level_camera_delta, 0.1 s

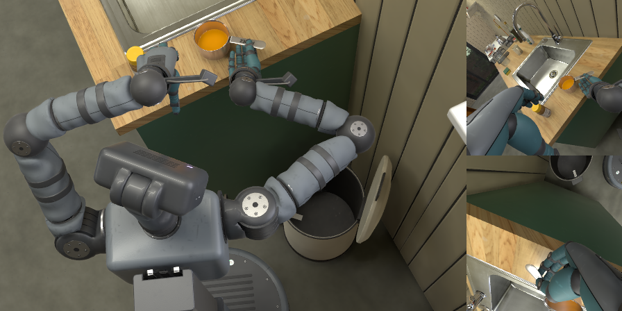R -104 1454 813, -8 12 99, 5 99 -12, 1, tips 16 40 123, 22 56 125, 3 56 126, -12 51 121, -28 54 109. L -241 1223 609, 0 100 0, 9 0 -100, 96, tips 15 12 123, 21 -106 124, 4 -106 125, -13 -107 122, -28 -104 102. Camera 2508, -9 93 34, 100 10 0

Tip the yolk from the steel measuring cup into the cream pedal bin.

R500500500500500500508t500494500i500506500m500507499r500508500l500506500 L500500500500500500500
